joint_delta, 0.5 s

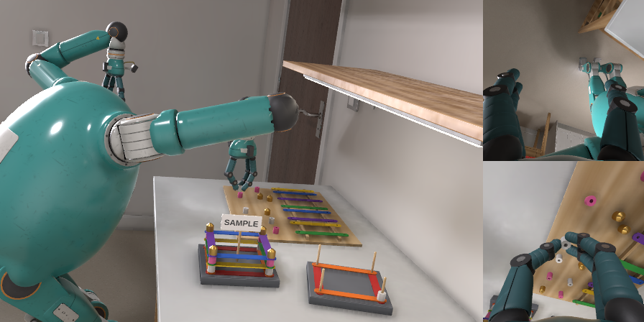R joints 129 66 -90 114 104 -80 75, 466 -124 72, 0 0 -100, 100 -2 0, 4, tips 0 -11 145, 12 10 147, -12 11 146. L joints 140 127 -70 130 -52 116 -48, 264 390 235, 0 -1 -100, 0 -100 1, 126, tips 0 75 145, 12 -74 147, -12 -74 147. Torso joints 353. Base. Camera -433 -1338 537, 58 78 -25, 82 -57 11

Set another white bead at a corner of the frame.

R469709507575497478367496t500508497i500493497m500494498 L499500499501499499499500 T501
